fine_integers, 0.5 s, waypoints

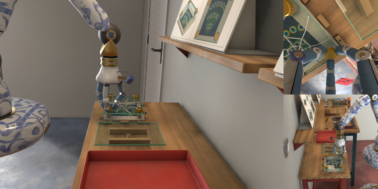R 435 73 55, 0 0 -100, -94 -34 0, 24, tips 0 -20 147, 18 10 147, -18 10 147. Base. Camera 462 -717 342, 11 95 -29, 99 -10 6
43518,7318,5515,-25693,18037,-13,2422,0,-1990,14700,1755,1001,14670,-1764,987,14677,0,0,0

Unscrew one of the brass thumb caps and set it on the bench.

43505,7297,5454,-28448,13263,-16,409,0,-354,14019,-67,-52,13723,83,-58,13717,-3,-6,1
